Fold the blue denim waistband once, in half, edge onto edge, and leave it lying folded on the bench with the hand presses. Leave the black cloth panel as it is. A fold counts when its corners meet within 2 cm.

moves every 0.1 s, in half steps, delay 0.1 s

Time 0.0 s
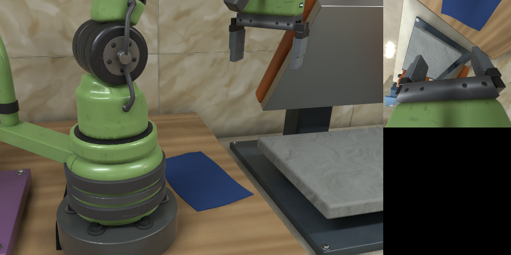C522 R532533407500600500414500551094

hold
R489510505500504500500
R473524514500510500494
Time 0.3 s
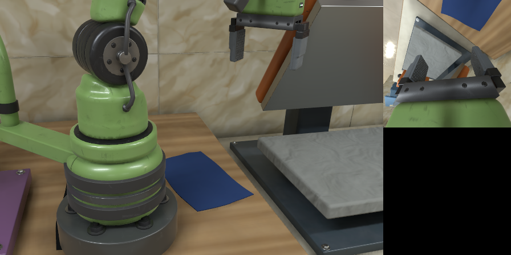C522 R532533407500600500414500551094

R452544525500518500500
R432562533500524500496
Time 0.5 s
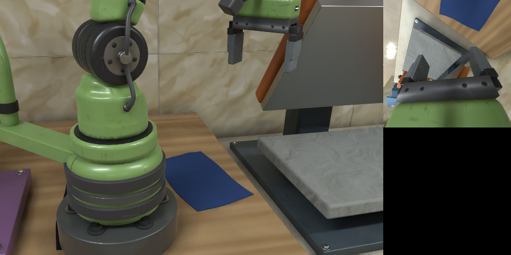C522 R530535408500600500415500553088

R421576538500530500500
R415584540500532500496
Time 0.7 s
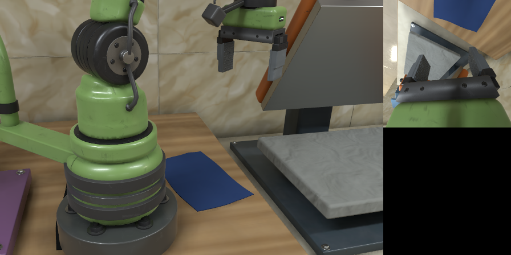C522 R525540411501600500419501559084

R415588540501532502500
R417592540501532502496
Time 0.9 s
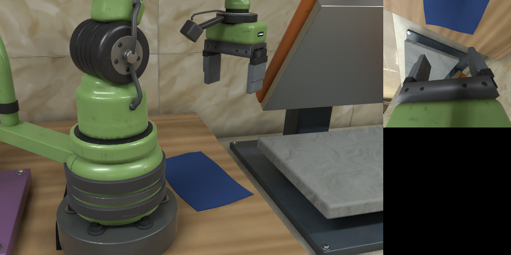C522 R518547414501600500425501566080

R421596538501532502500
R424600536500534500496
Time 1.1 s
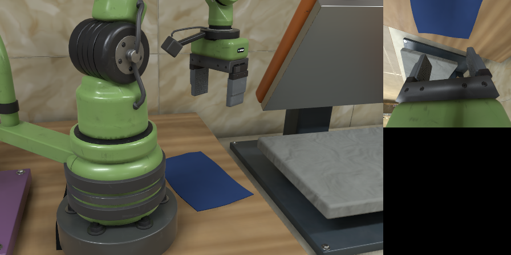C522 R512554418500600500431500572076

R430604534500534500500
R435608532500534500500
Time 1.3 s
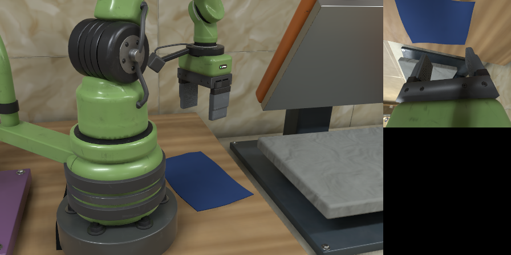C522 R506562421500600499438501578072

R448606526501530502500
R462598518503524501500
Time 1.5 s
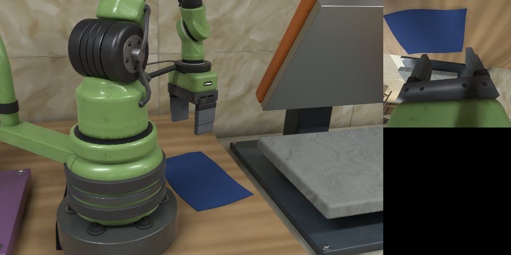C522 R501571423500600499445501584072

R477582512503516501500
R487564505502508499497
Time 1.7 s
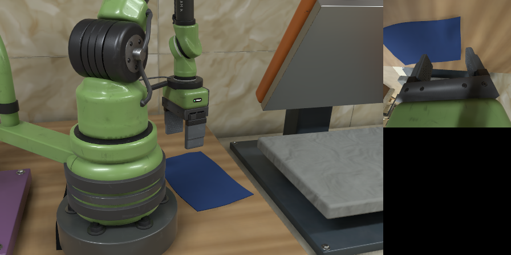C522 R498579424500600500451500587072

R493542503500504500497
hold
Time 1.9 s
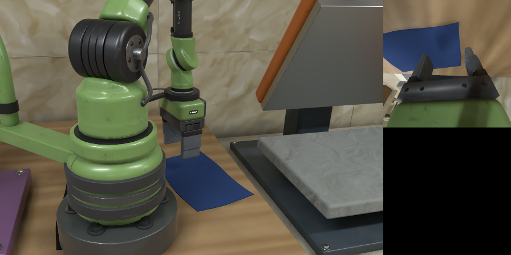C522 R497584425500600500453500588069

hold
hold
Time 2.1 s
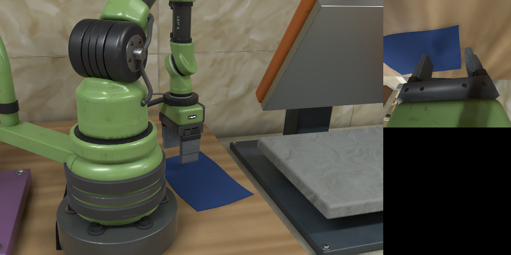C522 R496586425500600500453500588069

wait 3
R505510507500496500500
R508518509500492500500
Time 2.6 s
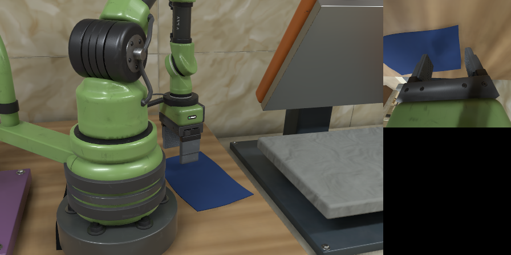C522 R496586425500600500453500588069

R508526509
R507526506
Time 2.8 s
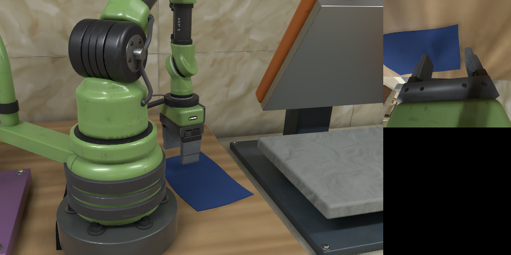C522 R497587426500600500452500588069

R503522503
R501516502
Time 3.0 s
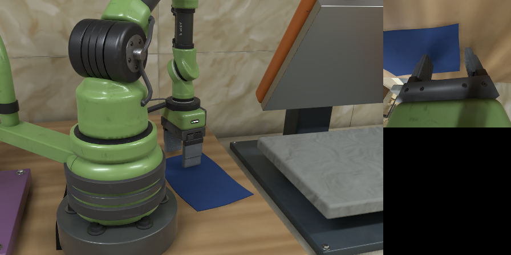C522 R497589426500600500450500587069

R500510500
R500506500
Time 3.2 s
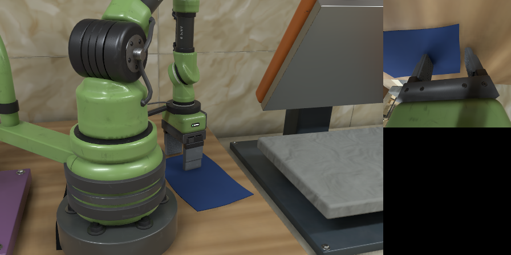C522 R498590426500600500450500587069

R500504500
hold
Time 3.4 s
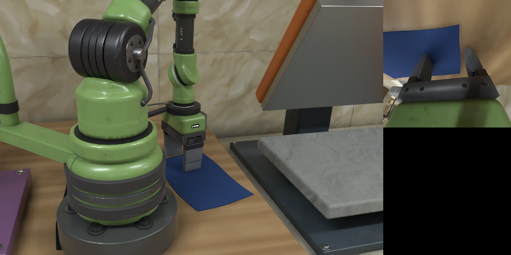C522 R498591426500600500450500587069

hold
hold
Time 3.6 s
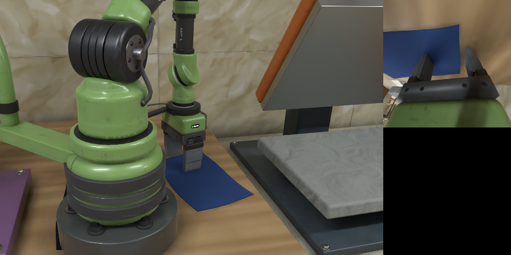C522 R498591426500600500450500587069

R502504499500500500489
R503506497500500500476
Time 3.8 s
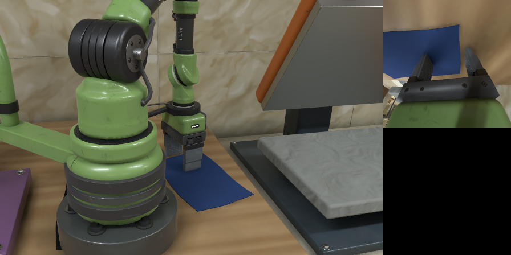C522 R498591426500600500450500587069

R503506497
R505506496502500499490
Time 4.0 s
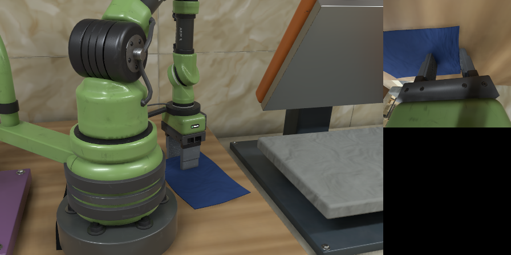C522 R498591426500600499450501587046

R505506496501500502490
R506506498501500502490
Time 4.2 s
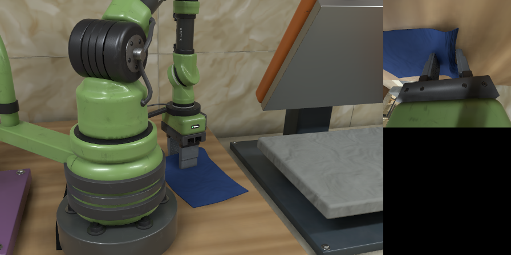C522 R498591425500600499450501587036

R506506498501500502490
R505506496502500499490
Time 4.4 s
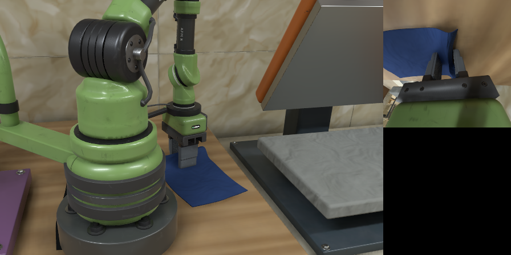C522 R498591425500600499450501587026

R504506494502500499490
R504506494500500500492
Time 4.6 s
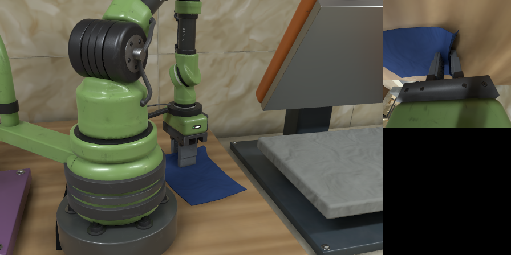C522 R498591425500600499450500587016

R504506494500500500493
R504506494
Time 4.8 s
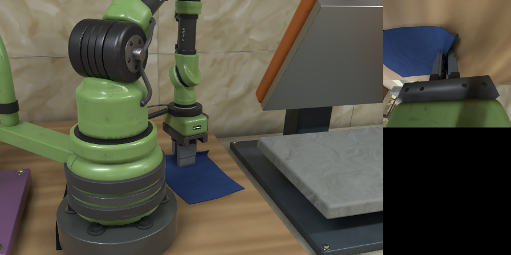C522 R499591425500600500450500587008

R504506494
R503504492
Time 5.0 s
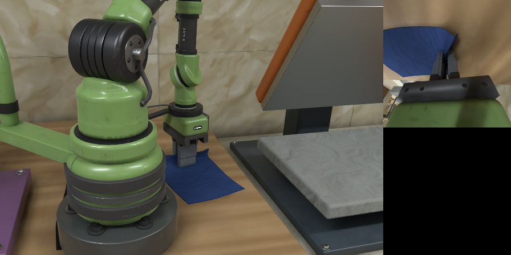C522 R499591424500600500450500587008

R505494491
R506478489
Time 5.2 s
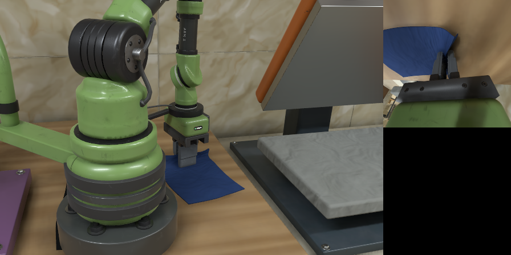C522 R499591424500600500450500587008

R508454483500500500495
R510432478
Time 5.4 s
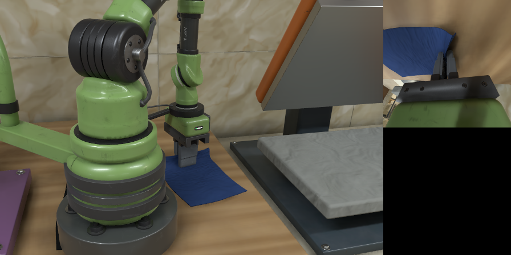C522 R500590423500600500450500587005

R512430473
R512438473
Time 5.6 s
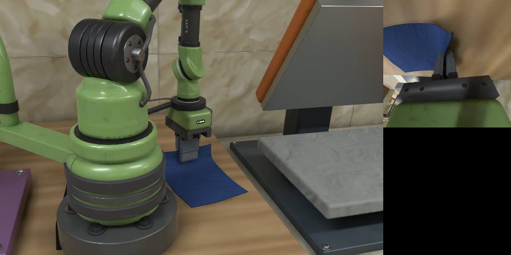C522 R500585422500600500450500587003

R508460479
hold
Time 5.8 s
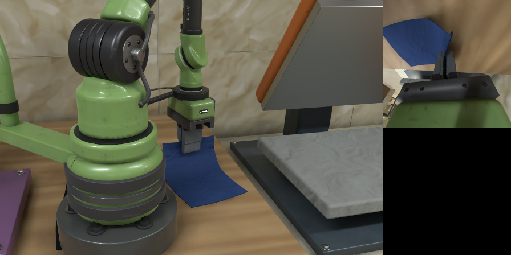C522 R501580420500600500450500587003

hold
hold
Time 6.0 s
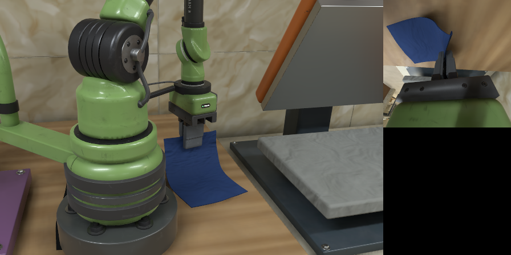C522 R502577418500600500450500587003

hold
R508492488
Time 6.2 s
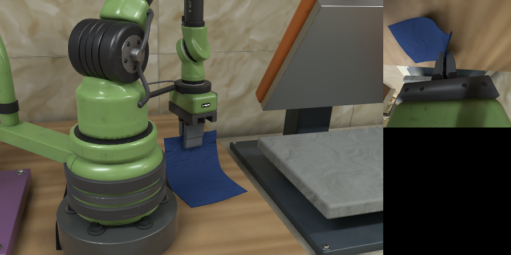C522 R502577418500600500450500587003

R513484475500502500500
R523480456
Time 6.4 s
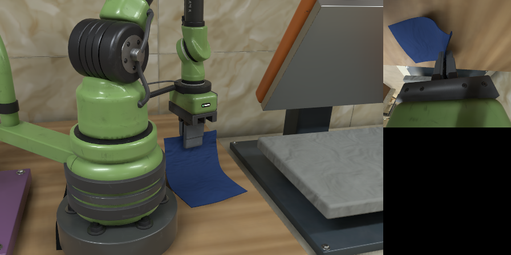C522 R502577418500600500450500587003

R530484442500504500500
R533496434500504500500
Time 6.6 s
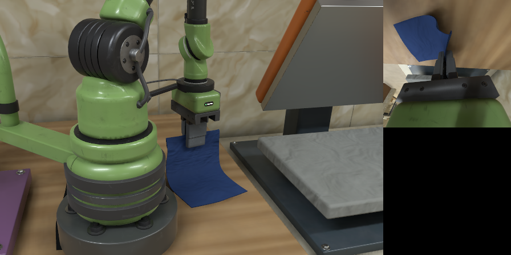C522 R504575415500600500451500587003

R535510433500506500500
R531530439
